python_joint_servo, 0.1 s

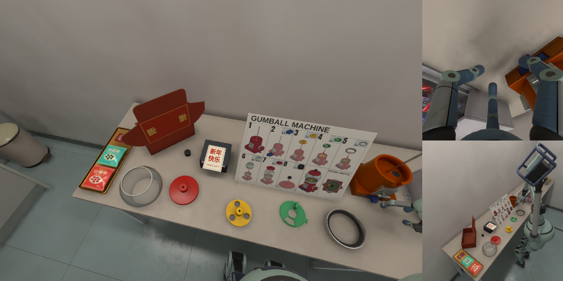R joints 52 43 99 24 28 -85, 333 -422 50, 14 -4 -99, 96 24 13, 58, tips 0 -26 147, 51 30 147, -22 13 146. Torso joints 278. Base. Camera 42 225 736, 55 12 -83, 22 -98 0
arm.servo_j([0.902, 0.747, 1.733, 0.416, 0.490, -1.489])
arm.gripper.move(0.058)
arm.move_thumb(0.000, -0.026, 0.147)
arm.move_index(0.051, 0.030, 0.147)
arm.move_middle(-0.022, 0.013, 0.146)
torso.move(0.278)
base.move(0.000, 0.000, 0.000)

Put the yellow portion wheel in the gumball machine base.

arm.servo_j([0.899, 0.645, 1.805, 0.418, 0.516, -1.410])
arm.gripper.move(0.051)
arm.move_index(0.041, 0.024, 0.147)
